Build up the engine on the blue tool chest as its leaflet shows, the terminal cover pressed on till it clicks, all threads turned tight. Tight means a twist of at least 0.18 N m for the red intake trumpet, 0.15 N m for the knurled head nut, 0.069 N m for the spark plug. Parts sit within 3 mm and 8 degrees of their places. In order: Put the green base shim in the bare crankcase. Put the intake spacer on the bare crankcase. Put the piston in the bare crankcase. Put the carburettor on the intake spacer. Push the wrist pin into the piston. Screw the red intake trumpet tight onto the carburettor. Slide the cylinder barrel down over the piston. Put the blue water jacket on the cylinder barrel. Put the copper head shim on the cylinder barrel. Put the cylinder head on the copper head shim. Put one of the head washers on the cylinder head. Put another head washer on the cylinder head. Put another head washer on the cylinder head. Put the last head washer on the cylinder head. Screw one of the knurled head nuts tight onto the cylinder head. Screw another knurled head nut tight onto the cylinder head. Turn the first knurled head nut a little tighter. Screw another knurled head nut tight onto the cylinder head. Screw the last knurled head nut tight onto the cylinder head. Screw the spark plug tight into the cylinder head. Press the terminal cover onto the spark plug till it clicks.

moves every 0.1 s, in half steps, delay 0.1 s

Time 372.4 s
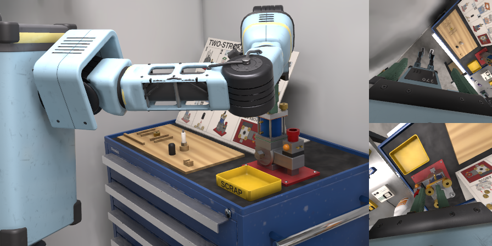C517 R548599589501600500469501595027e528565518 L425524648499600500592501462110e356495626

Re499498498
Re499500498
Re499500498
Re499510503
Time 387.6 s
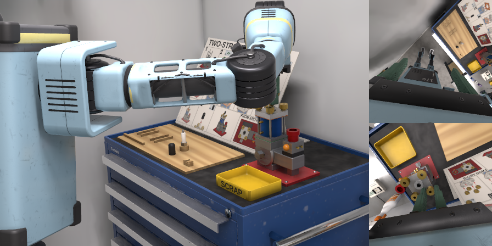C517 R551598604500600500474500597019e531565533 L425524647499600500592501462110e356495626

R501504502500610500500
R503504501500610500500
R501504502500610500500
R501504502500610500500e500494500
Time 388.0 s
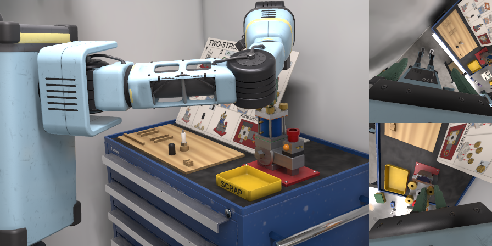C517 R551598604500600500552500585019e531566533 L425524647499600500592501462110e357495626

R500504500500610500500
R500504500500602500500
R500504500500564500500
R500504500500524500500
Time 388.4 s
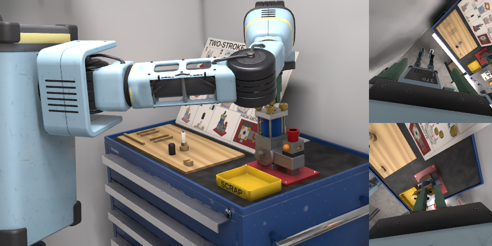C517 R551598604500600500598500522019e531565533 L425524648499600500592501462110e357495626

hold
hold
R500500500
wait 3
R500500500500500500510
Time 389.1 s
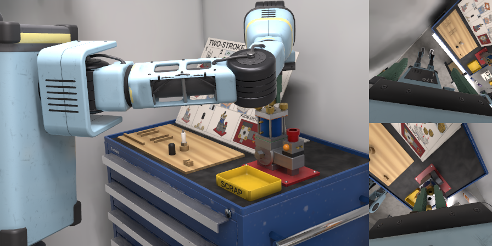C517 R551598604500600500599500512019e531565533 L425524648499600500592501462110e357495626

R500500500500500500507
hold
hold
R500502500500482500500
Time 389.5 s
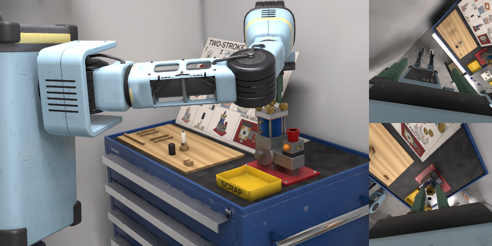C517 R551598604500600500599500511026e531565533 L425524647499600500592501462110e356495626

R500502500500440500500
R500502500500404500500
R500502500500392500500
R500502500500390500500
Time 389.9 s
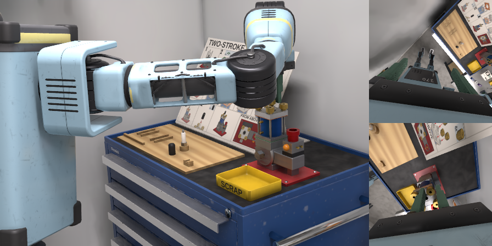C517 R551598604500600500587500550026e531565533 L425524648499600500592501462110e356495626

R500500500500390500500
R500500500500390500500
R500500500500388500500
R500500500500388500500
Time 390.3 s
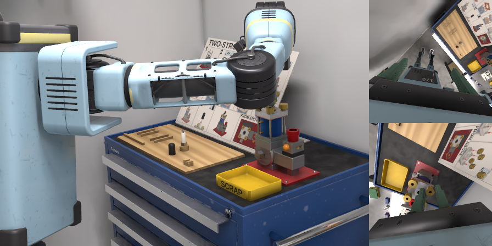C517 R551598604500600500522500598026e531566533 L425524648499600500592501462110e356495626

R500500500500390500500
R500500500500390500500e500494500
R500502500500388500500
R500500500502388499500
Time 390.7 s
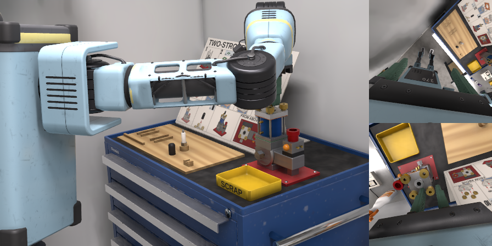C517 R551598604500600500443500582026e531566533 L425524648499600500592501462110e356495626

R500500500500390500500
R500500500500390500500
R500500500500390500500
R500500500500388500500
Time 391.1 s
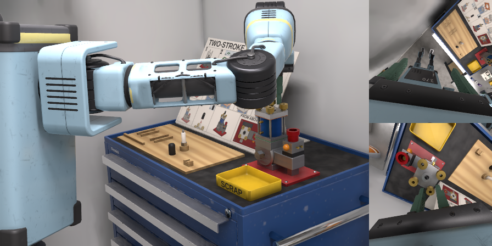C517 R551598604500600500401500512026e531566533 L425524648499600500592501462110e356495626

R500500500500388500500
R500500500500390500500
R500500500500390500500e500494500
R501500502500390500500
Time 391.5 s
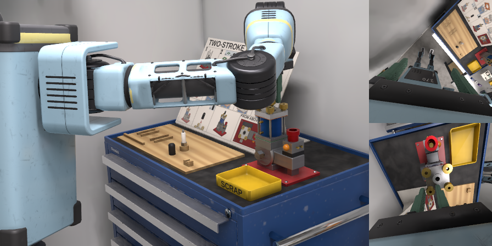C517 R551598604500600500425500434026e531566533 L425524648499600500592501462110e356495626

R500500500500388500500
R500502500500388500500
R500500500500390500500
R500500500500390500500
